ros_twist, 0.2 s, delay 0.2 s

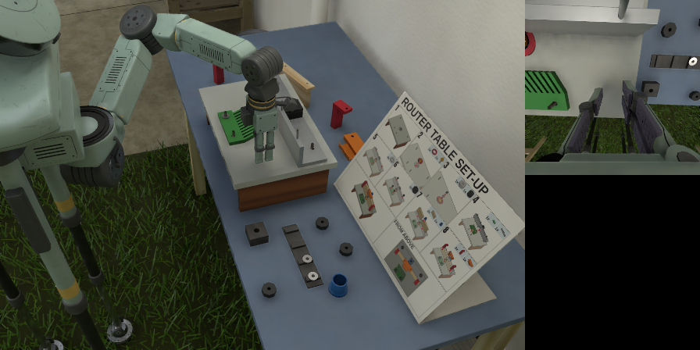R 618 -2 176, -1 1 -100, 3 -100 -1, 32. Base. Camera 344 -895 1030, 21 67 -71, 96 -29 1

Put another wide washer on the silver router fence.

twist: {linear: {x: 0.042, y: -0.226, z: -0.060}, angular: {x: 0.00, y: 0.00, z: 0.00}}
gripper: {position: 0.032}
cmd_vel: {linear: {x: 0.000, y: 0.000}, angular: {z: 0.00}}
